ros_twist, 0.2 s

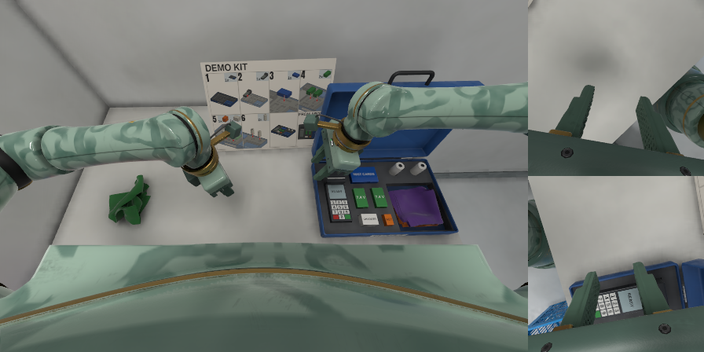R 352 -137 212, 1 26 -97, 100 1 1, 39. L 311 99 212, 10 -14 -99, -86 -52 -1, 49. Base. Head 0 63. Camera 96 -1 671, 45 0 -89, 0 -100 0

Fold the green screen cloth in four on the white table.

right_twist: {linear: {x: -0.005, y: 0.016, z: 0.000}, angular: {x: 0.10, y: 0.00, z: 0.00}}
right_gripper: {position: 0.039}
left_twist: {linear: {x: -0.006, y: 0.091, z: -0.009}, angular: {x: -0.02, y: -0.02, z: 0.25}}
left_gripper: {position: 0.049}
cmd_vel: {linear: {x: 0.000, y: 0.000}, angular: {z: 0.00}}
head: {pan: 0.00, tilt: 0.00}
